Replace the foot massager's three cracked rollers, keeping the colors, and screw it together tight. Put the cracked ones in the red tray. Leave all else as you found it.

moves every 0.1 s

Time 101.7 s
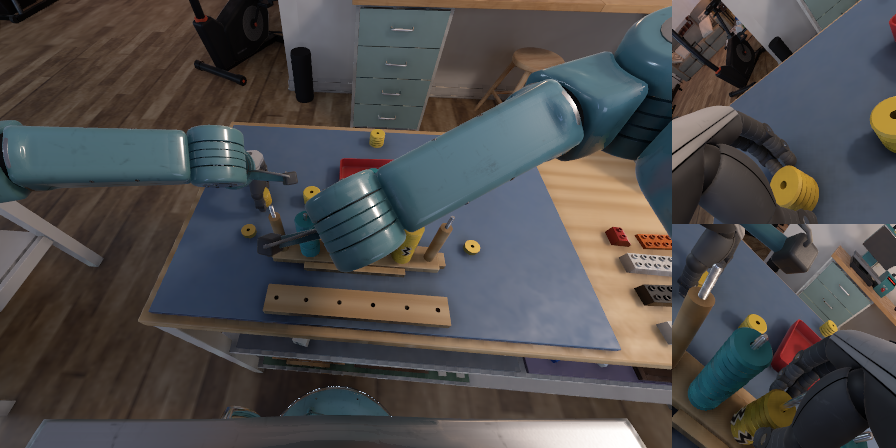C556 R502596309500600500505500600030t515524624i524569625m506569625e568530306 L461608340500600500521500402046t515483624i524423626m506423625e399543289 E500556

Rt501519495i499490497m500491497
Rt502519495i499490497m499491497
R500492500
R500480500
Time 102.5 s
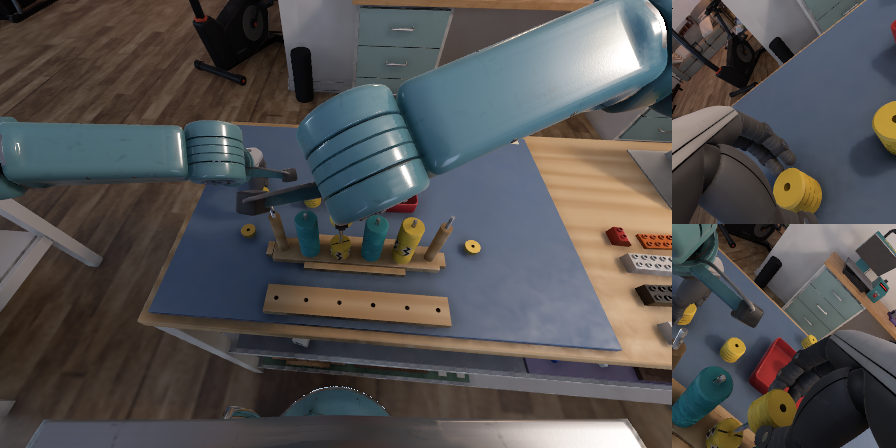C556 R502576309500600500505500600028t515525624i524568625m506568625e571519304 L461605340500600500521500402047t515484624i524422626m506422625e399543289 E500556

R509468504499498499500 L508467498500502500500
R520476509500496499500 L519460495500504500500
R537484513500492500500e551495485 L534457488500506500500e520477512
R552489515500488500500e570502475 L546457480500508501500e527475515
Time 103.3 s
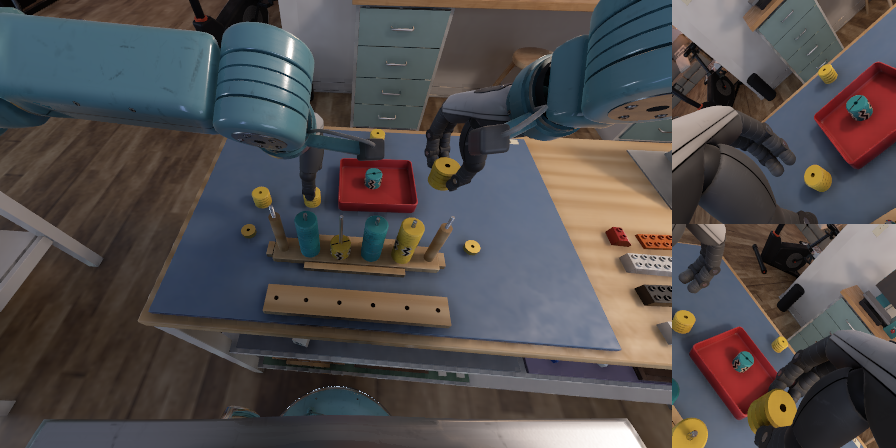C556 R541566317500600500475500597028t515525624i524568625m506568625e616521282 L493575321500600500501500400047t515484624i524422626m506422625e417527298 E500556

R564503495500486500500e552522430 L536492457500507500500e536492508
R561503491500486499500 L525505467500505500500e527501506
R549503489500488499500 L514519481e518508504
R535502490500492499500 L505533493499501500500
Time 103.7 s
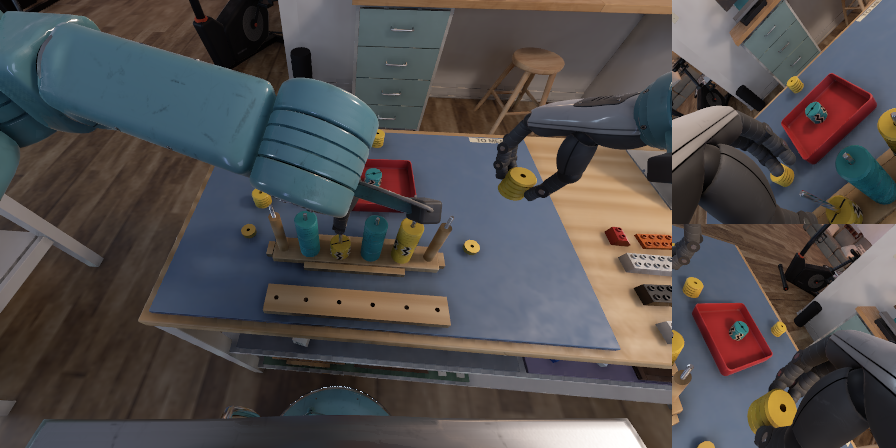C556 R564567314500600501457499590028t515525624i524568625m506568625e634529254 L502580309500600500495500400047t515484624i524422626m506422625e430526302 E500556

R519501494500496499500 L500544499
R507501498 L499550501t500497500i500502500m500501500
L500546500t500492500i500507500m500507500
R500500500499500500500 L500537500t500492500i500509500m500508500e502520500
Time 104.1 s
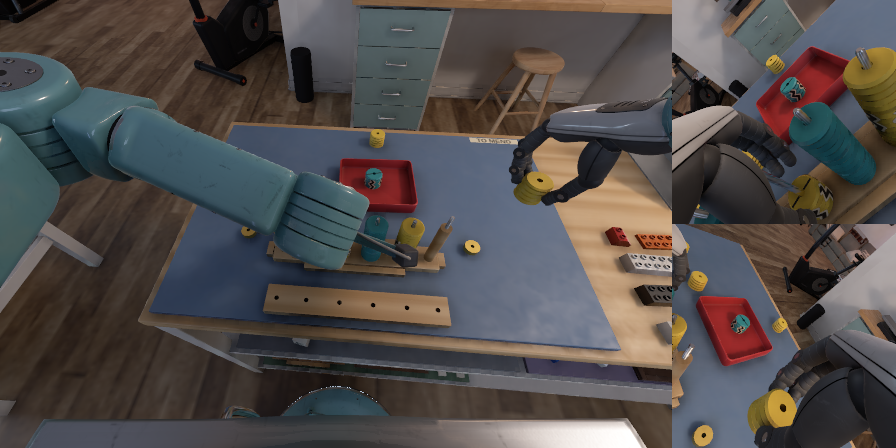C556 R567567313501600500455500589028t515525624i524568625m506568625e636531248 L503599309499600499494499400039t515480624i524426626m506426625e431538302 E500556

L500523500t500494499i499503499m500503499
L500510500t500499500i500503500m500502500
Li500505500m500505500
Lt500495500i500505500m500504500
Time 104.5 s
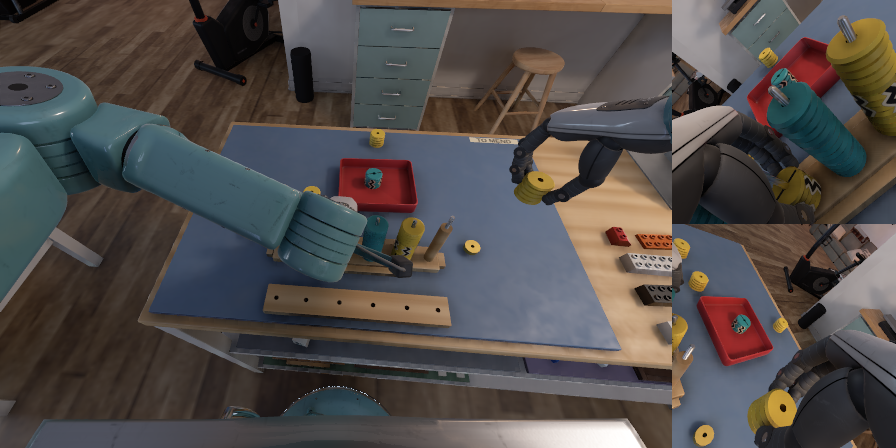C556 R567567313501600500455500589028t515525624i524568625m506568625e636531248 L503603309500600500494500400032t515477624i524431626m506430625e431541302 E500556

Lt501487497i499507498m500506498
Lt502481495i498508497m500508497
hold
Ri498490497m501492497 L499491500t501485497
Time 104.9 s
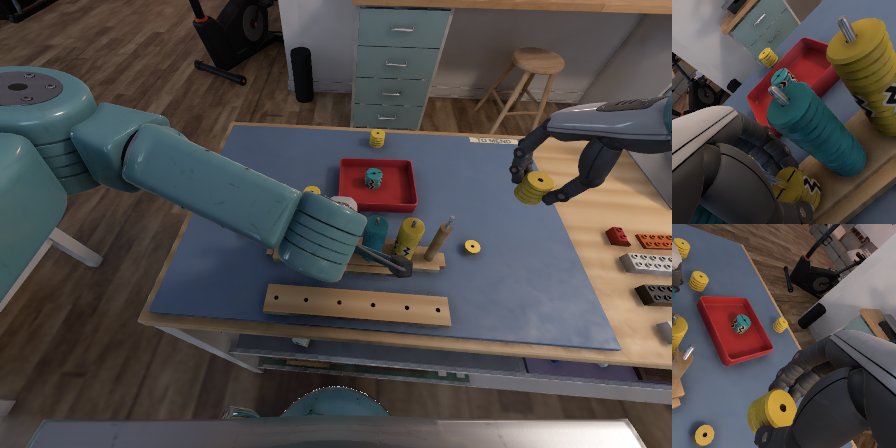C556 R567567313501600500455500589028t515525624i524568625m506568625e636531248 L502603309500600499494499400028t515475624i523431625m507431625e431541302 E500556

L499478501t501488497i500507499m499507498
L500464500
R500500500 L500454500e498471500
L500449500t501487497m500507498e497468499
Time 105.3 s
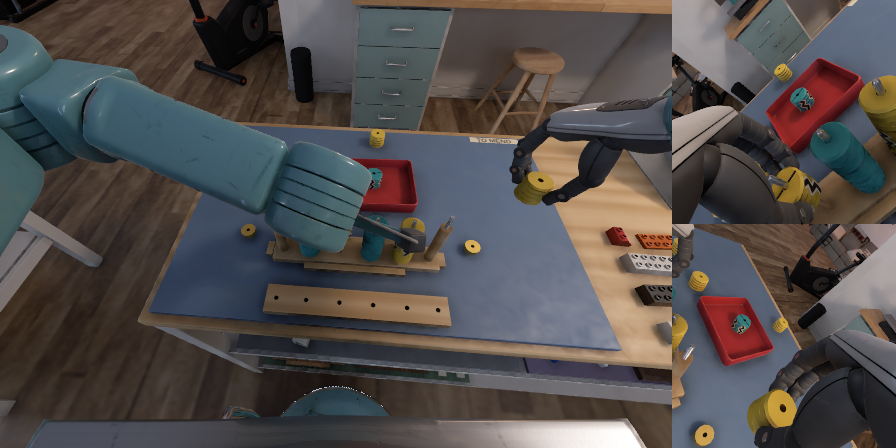C556 R567567313501600500455500589028t515524624i524567625m507568625e636531248 L502586309500600500494500400029t515475624i524432625m506431625e430533302 E500556

L500449500t501485496i499508498m500508498e498469497
L501458503t501483496i498509498
L502471509t501481495i498510498m500509497
L504491522
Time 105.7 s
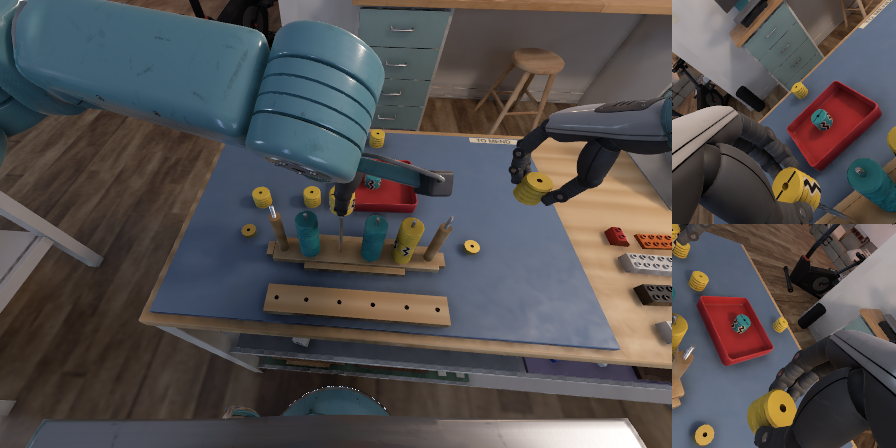C556 R567568313501600500455500589028t515524624i524567625m507568625e635531249 L503571312500600499494499400028t515475624i524432625m506431625e429523301 E500556

L506509537
L508524549
L509533556e506520503
L510539556e510521503
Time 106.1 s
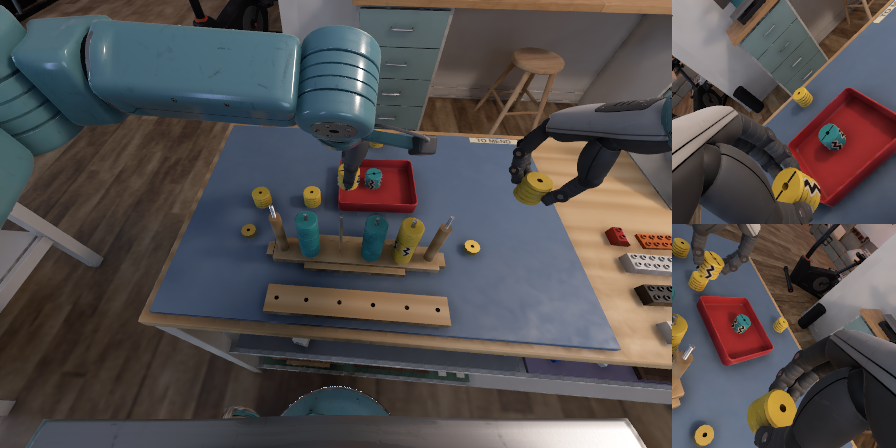C556 R567567313501600500455500589028t515524624i524567625m507568625e636531248 L506582333499600499495499400028t514475624i524432626m506431625e431529302 E500556

L510540554e513523502
L508534544e513521501
L505525532e512515501
L503515518
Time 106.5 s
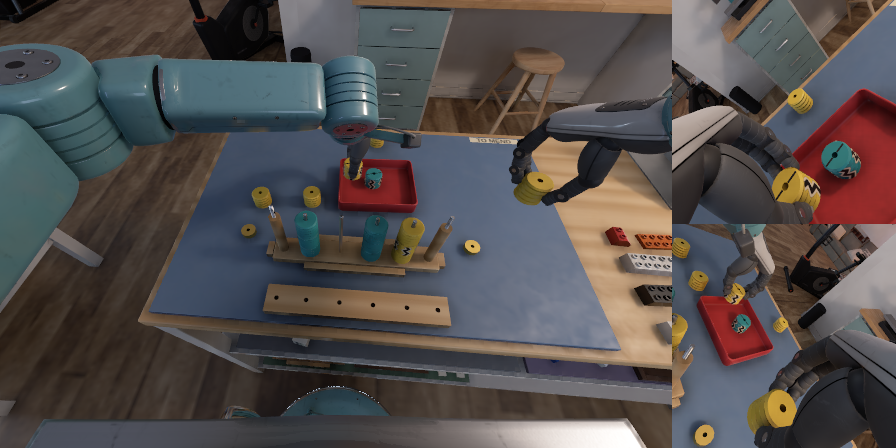C556 R567567313501600500455500589028t515524624i524567625m507568625e635531248 L508593349499600499494499400028t514475624i524432626m506431625e437537303 E500556

Rt503519495i498490498m500492498
L501501501
hold
hold
